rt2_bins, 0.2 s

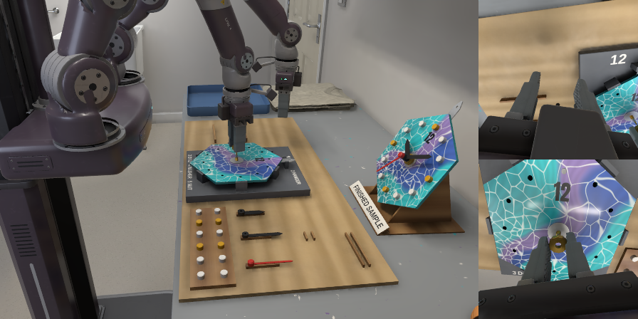R 365 23 103, 0 0 -100, 27 -96 0, 24. L 526 192 130, 0 0 -100, -30 -95 0, 51. Base. Camera 262 -889 530, 11 88 -46, 99 -12 0

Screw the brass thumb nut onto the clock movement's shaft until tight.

0 128 128 120 128 128 128 255 128 128 128 128 128 128 118 128 128 128
